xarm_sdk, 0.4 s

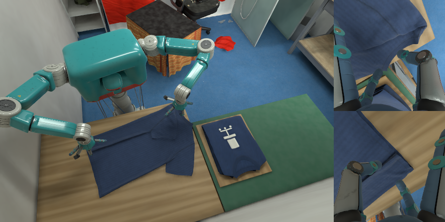R 390 -270 126, -8 -19 -98, -99 -4 9, 39, tips 0 -27 123, 93 0 111, 0 26 123, -94 0 110. L 388 292 125, -9 0 -100, -100 -3 9, 40, tips 0 27 123, 93 0 112, 0 -27 123, -95 0 110. Base. Camera 890 -30 1132, -45 22 -86, 43 90 0
right.set_servo_cartesian([389.8, -269.5, 125.8, 174.7, -10.8, -86.6])
right.set_gripper_position(266)
right.move_thumb(0.0, -26.5, 123.0)
right.move_index(93.0, 0.0, 111.4)
right.move_middle(0.0, 26.3, 122.8)
right.move_ring(-94.3, 0.0, 110.3)
left.set_servo_cartesian([387.9, 292.4, 124.9, 174.8, 0.2, -88.5])
left.set_gripper_position(269)
left.move_thumb(0.0, 26.7, 122.9)
left.move_index(92.6, 0.0, 111.7)
left.move_middle(0.0, -26.7, 123.2)
left.move_ring(-94.6, 0.0, 110.0)
base.move(0.0, 0.0, 0.0)

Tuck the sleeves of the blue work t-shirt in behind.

right.set_servo_cartesian([453.0, -251.8, 126.6, 176.5, -8.3, -85.0])
right.move_thumb(0.0, -27.0, 122.9)
right.move_index(96.1, 0.0, 108.4)
right.move_middle(0.0, 26.7, 122.5)
right.move_ring(-96.1, 0.0, 108.6)
left.set_servo_cartesian([452.2, 288.1, 126.3, 177.0, 0.6, -87.0])
left.set_gripper_position(271)
left.move_thumb(0.0, 27.2, 123.1)
left.move_index(95.8, 0.0, 108.5)
left.move_middle(0.0, -26.6, 123.2)
left.move_ring(-96.9, 0.0, 107.8)
